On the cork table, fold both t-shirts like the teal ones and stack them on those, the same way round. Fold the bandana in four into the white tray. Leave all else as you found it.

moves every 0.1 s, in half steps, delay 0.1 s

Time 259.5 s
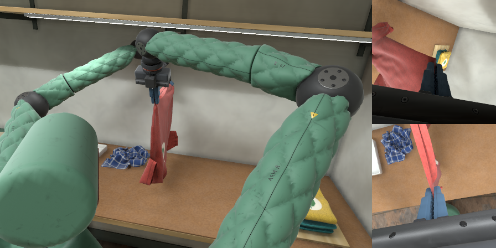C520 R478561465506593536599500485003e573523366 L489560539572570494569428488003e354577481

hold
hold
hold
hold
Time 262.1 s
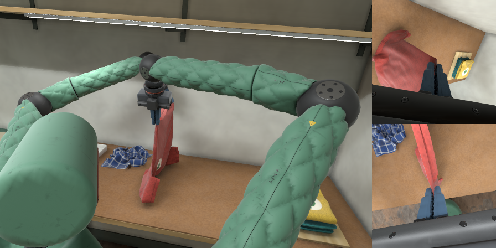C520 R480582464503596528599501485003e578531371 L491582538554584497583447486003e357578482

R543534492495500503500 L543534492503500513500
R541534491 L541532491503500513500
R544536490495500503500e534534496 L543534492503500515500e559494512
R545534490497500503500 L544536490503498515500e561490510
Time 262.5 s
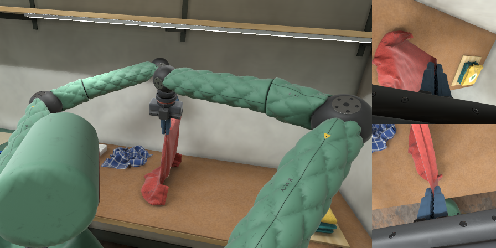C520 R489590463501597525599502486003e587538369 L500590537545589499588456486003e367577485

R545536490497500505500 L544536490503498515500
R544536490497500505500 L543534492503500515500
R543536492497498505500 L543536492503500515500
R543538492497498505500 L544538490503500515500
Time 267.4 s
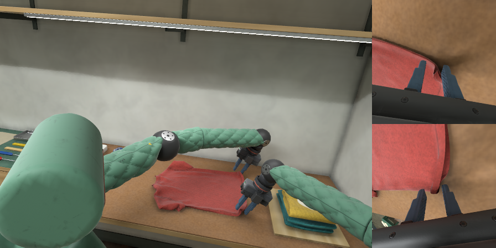C520 R568663451461591509591540487030e633600328 L579662526464593510592537487030e485601461

R526472496498500481500 L522472493498500483500
R524458493496500472500 L522460493498500475500
R511436496498494467500e483444527 L506438491497494469500e465468525
R500428500497488469500e480440532 L493426486497488469500
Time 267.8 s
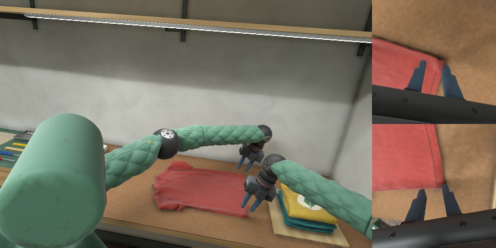C520 R573658451472596508595528487030e632594328 L584657525474596509595527487030e483598462

R496448501499490479500 L488444489499490479500
R498480500500496492500 L496480493
R504498499
hold
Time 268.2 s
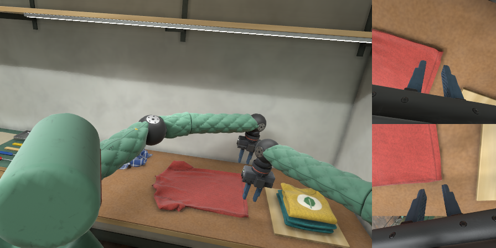C520 R573648450487599506599513492030e629585331 L583647523489599507599512492030e472589468

hold
L492492498500498498500
R492494498
R492494500
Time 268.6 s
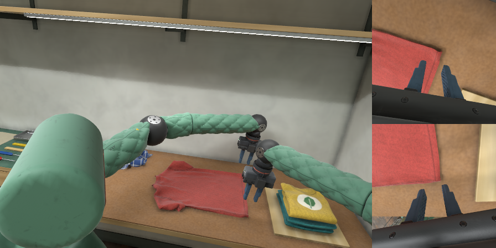C520 R574648451487599506599514492030e629585331 L584648523489599507599512493030e472589469

R492494500
L496498499
hold
hold
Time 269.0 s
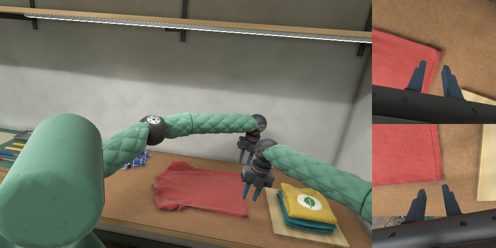C520 R573647451487599506599514492030e629585331 L584648523489599507599512493030e472589469

hold
R496484501499486498515 L464482496499490498515
R496472501499472494500 L434466493499478496500
R493466503500468492500 L415456496497472493500e419474538
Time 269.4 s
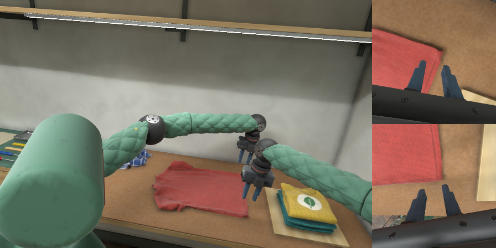C520 R573647451487599505599513496030e629584332 L581647522489599507599512496030e468588471

R496468501499468494500 L418458491497470493500
R498468501499468494500 L420458491497470493500
R498468501499468494500 L420460489497470493500
R495468503500468492500e491490522 L418460491497470493500
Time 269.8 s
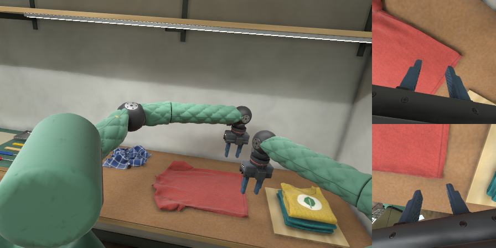C520 R572640451491600502598508519045e628582334 L565638521493600504598507516045e447579479

R495468503500468492500e491490520 L417460493497472495500
R495468503499468494500e491490520 L417458493497472495500e429484514
R498468501499468494500 L420458491497472493500e427484512
R498468501499468494500 L420458491497470493500e427490512
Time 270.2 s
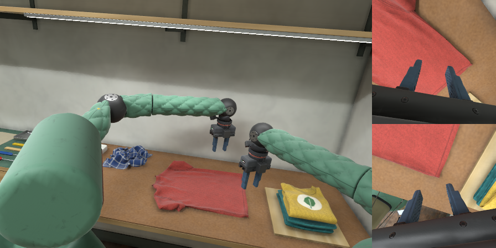C520 R572634452496600501591504542045e626579336 L548631520496600502593503536045e427574484

R497468503499468494500 L418462491497470495500e426492509
R495474505499466496500 L409470485497470497500e421490506
R493480504500466498500 L403478475498468500500e415492503
R493482503500468498500 L398482472498466500500e412494500
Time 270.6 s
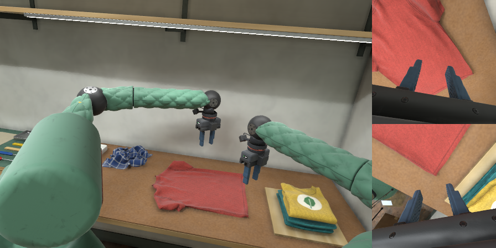C520 R571628453500600500578500563045e625576338 L531623518500600501583499555045e407569486

R495482503500468500500 L400482470498468500500e414498498
R495484505500468500500 L398482470500468500500e413496494
R495484505500468500500 L400484470500468502500e418498491
R495484505500466500500 L396482469498466501500e413500488
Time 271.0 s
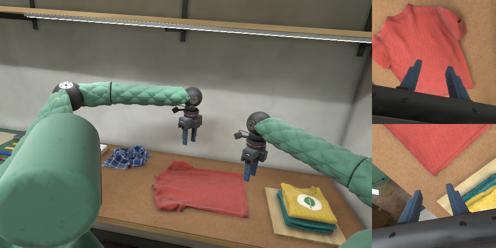C520 R570625454500600500561500579045e624576339 L510620512501600501568499574045e386566484

R493482504500468500500 L400484470498468501500e415504486
R495484503500468500500 L398482470500466500500e414504482
R495486503500470500500 L406484472500470500500e424508482
R498490501500480500500 L439490481498480501500e455508489
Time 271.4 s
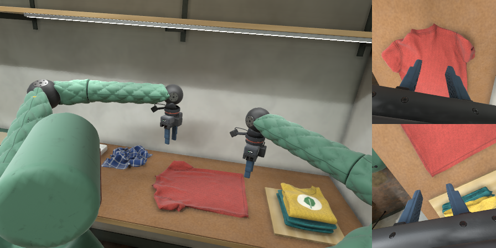C520 R569622455500600500540500592045e624576341 L489617506501600501548499588045e364565480

hold
L503498497
hold
hold
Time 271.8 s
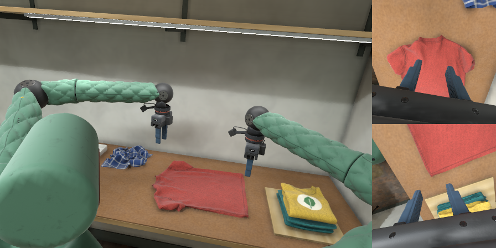C520 R569621456500600499532500595045e624576342 L481617504500600500540500592045e357565478

hold
R499496496
R503498495
R506500493 L500498498
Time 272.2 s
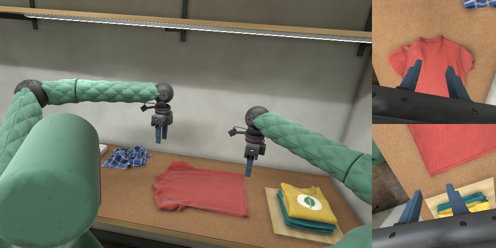C520 R569621456500600500532500595045e624576342 L481616504500600500540500592045e357565478

hold
hold
hold
R501510496500496500500 L502514466502494500500
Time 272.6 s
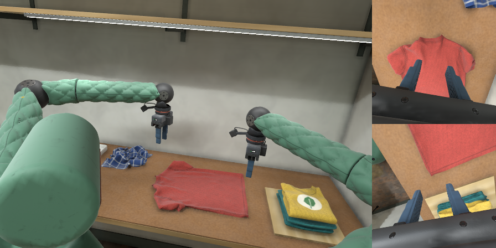C520 R570621455500600500532500595045e624577341 L481616504500600500540500592045e357565478

R503524495500494500500 L505532433502490500500
R503530495500492500500 L509540420500488500500
R503528495502492500500 L508538422500488500500e513502505
R503532495502492500500 L509540420500488500500e513500505
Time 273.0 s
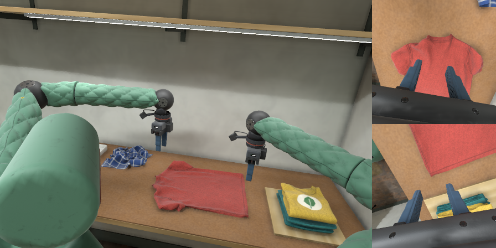C520 R570626454500600499528500596045e625579341 L482622493500600500534500594045e356566478

R504532493500494500500 L509540418500488498500e515502506
R502528492500492500500 L508540422498488500500e519506508
R501530494500492500500 L507540419498488500500e522504509
R501530494500492500500 L506538421498488500500e526504510
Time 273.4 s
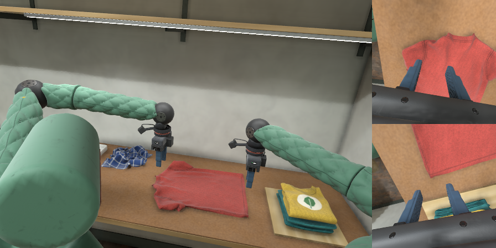C520 R571633454500600500523500597045e626583340 L484631477500600501526499597045e358566478

R501532494500492500500 L508540424500488500500e530504511
R503544495500494500500 L513550435500488500500e540508515
R503556497500494500500 L522556450500490500500e547512519
R503562497500492500500 L525562456498490500500e551516520
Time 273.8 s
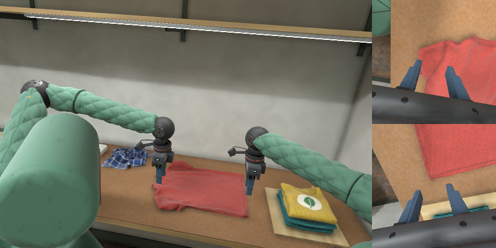C520 R572641453500600500517500598045e627586339 L486641462500600501517499599045e363565480

R503558497 L521558462498492500500
R501534496500496500500 L512532474
L503510488500498500500
hold
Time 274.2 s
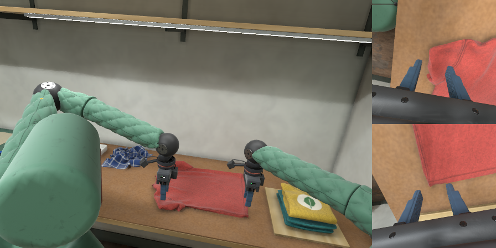C520 R572653453500600499513501599045e628592339 L491653454500600500512500599045e371567483

hold
hold
hold
R500498502 L500498502
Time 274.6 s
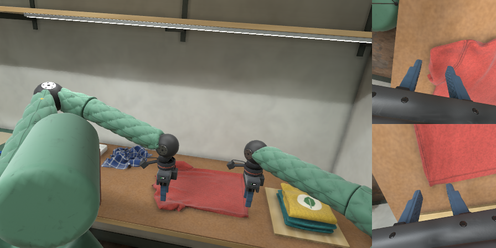C520 R572652452500600499513501599045e628592339 L490653454500600500511500599045e371567483

R500500502 L500498502
hold
L498498500
hold
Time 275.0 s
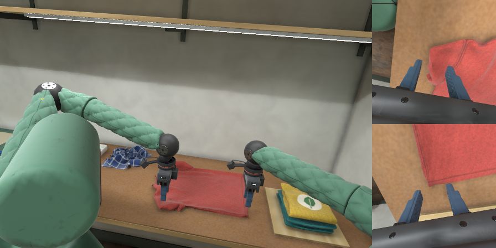C520 R572653453500600499513501599045e628592340 L490653454500600500511500599045e371568483

hold
R498510500 L496512499
R496526499e500512508 L494526499
R495534497 L492534500
R495532497 L492532500
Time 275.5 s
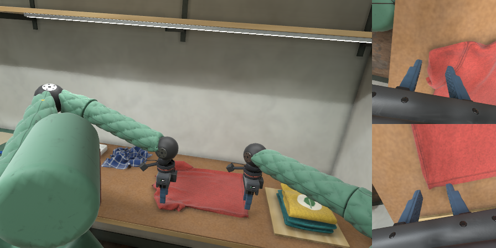C520 R572657453500600499513501599045e628593340 L490657455500600500511500599045e371569483

R497528497 L494528499
R499522498 L499522498
R498520500 L499520498e513510505
R498520500 L499520498
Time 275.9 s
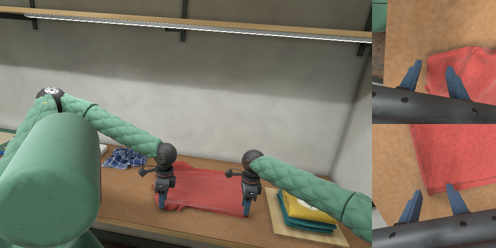C520 R572663452500600499513501599045e629596340 L489663455500600500511500599045e372573485

L499512498
R500502498
hold
hold
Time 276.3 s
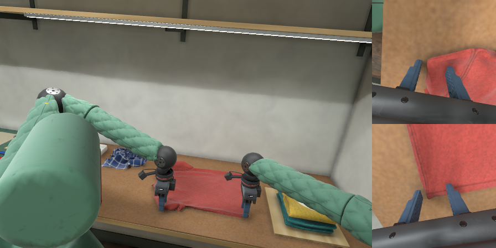C520 R572666453500600499513501599045e629597341 L489665455500600500511500599045e372573485

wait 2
R498500500 L498502500
R498506500 L498506500
R499508498 L498510500
R499508498 L500510498
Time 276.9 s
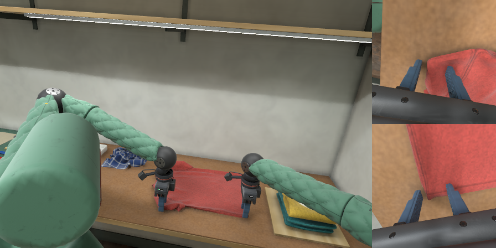C520 R572666453500600499513501599045e629598341 L489666455500600500511500599045e372574485

R499506498 L500508498
R500506500 L500506498
R500504500 L498504500
Re495498511
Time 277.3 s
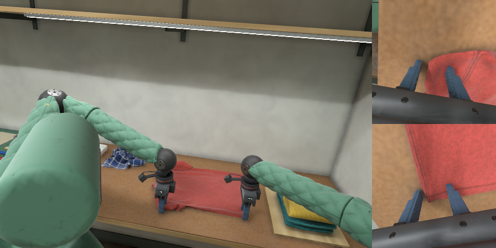C520 R572668453500600499513501599045e629599341 L489668455500600500511500599045e373575486

hold
L498502500500500500500
R498500500500500500485 L500502500500500500485
R499500504 L499502504
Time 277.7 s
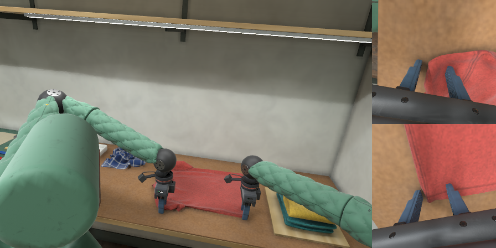C520 R572668453500600500513500599045e629598341 L489668455500600500511500599045e373575486

R500500508 L500502508
R501500506 L499502506
L499502504
hold
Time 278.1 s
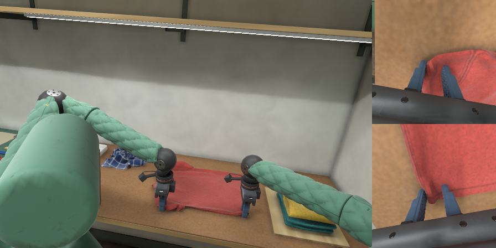C520 R572668454500600500513500599030e628598342 L489668456500600500511500599030e373575486

hold
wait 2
R499500506500500500490 L501502506500500500490
R500500510500500500490 L502502511500500500490
R498500510500500500490 L500502508500500500490
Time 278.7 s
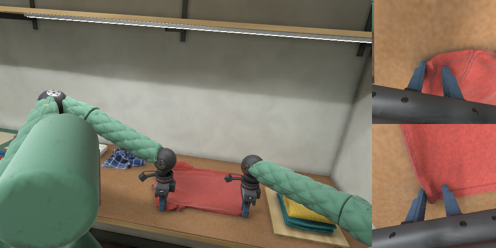C520 R572668454500600500513500599030e628598342 L489668456500600500511500599030e372576486

R497500503500500500495 L499502504500500500490
L498502500500500500495
hold
L499502498
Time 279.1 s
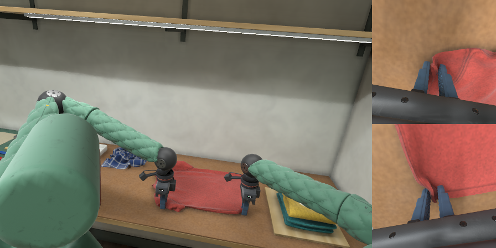C520 R572668456500600500513500599015e628598343 L490668458500600500511500599015e372576486

R499500498
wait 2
R499500504500500500493 L500502502500500500492
R501500506500500500493 L501502506500500500492
R499500506500500500495 L499502506500500500493
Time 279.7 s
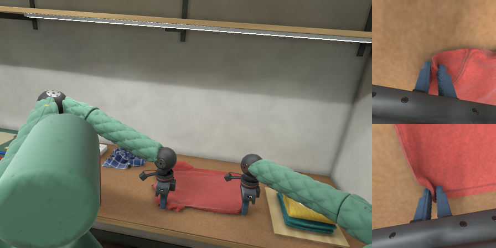C520 R572668456500600500513500599006e628598343 L490668458501600501511499599008e372576486

L498502501500500502495
Le512500503
hold
hold
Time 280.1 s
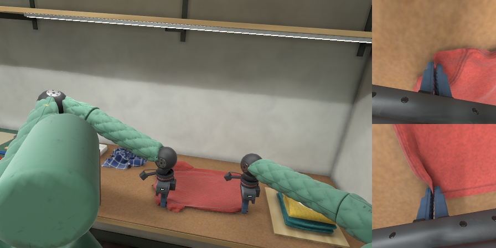C520 R572668457500600500513500599004e628598344 L490668459500600500511500599004e372576486

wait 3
L497500493
R500498500 L497496487
L496494483
R498496500 L496492483
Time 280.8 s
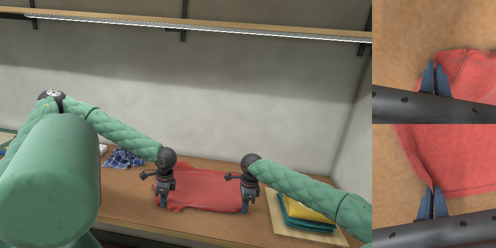C520 R572668457500600500513500599004e628598344 L489668458500600501511500599004e372575486

L495492485
R499494498 L495490485
L493490484
L495492485
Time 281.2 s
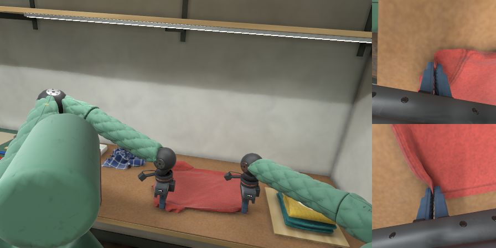C520 R572668457500600500513500599004e628598344 L489667455500600500511500599004e372574485

R498496500 L496494491
hold
hold
hold
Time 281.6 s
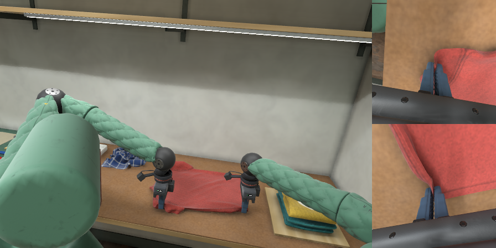C520 R572668457500600500513500599004e628598344 L488666453500600500511500599004e372574485

R500490500 L499484504498500500500
R501484504498500500500 L500470510
R501480506496500499500 L501462515498500500500e495490497
R498478508496500501500 L502460519496500501500e497490497
